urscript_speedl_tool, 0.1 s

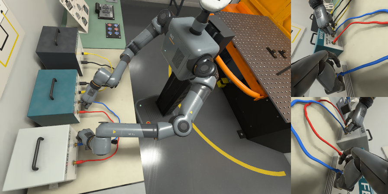R -232 813 399, -50 86 11, -21 1 -98, 13, tips 17 26 107, 26 67 109, 6 44 75, -13 41 67. L -190 809 151, -39 88 -27, 52 -4 -85, 13, tips 17 -26 107, 26 -67 109, 6 -43 75, -13 -41 66. Base. Camera 1719, 16 86 49, 98 -18 0

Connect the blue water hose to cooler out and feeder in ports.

speedl(in_tool([0.016, -0.045, -0.176, 0.14, 0.38, -0.09]), a=5) # right
rq_move(204) # right
set_thumb([0.001, -0.045, 0.005]) # right
set_index([0.002, 0.046, 0.000]) # right
set_middle([0.000, 0.000, 0.000]) # right
set_ring([0.000, 0.000, 0.000]) # right
speedl(in_tool([0.016, 0.041, -0.182, 0.18, -0.02, 0.34]), a=5) # left
rq_move(205) # left
set_thumb([-0.002, 0.059, 0.005]) # left
set_index([0.005, -0.046, 0.000]) # left
set_middle([0.000, 0.000, 0.000]) # left
set_ring([0.000, 0.000, 0.000]) # left
set_base([0.000, 0.000, 0.00])
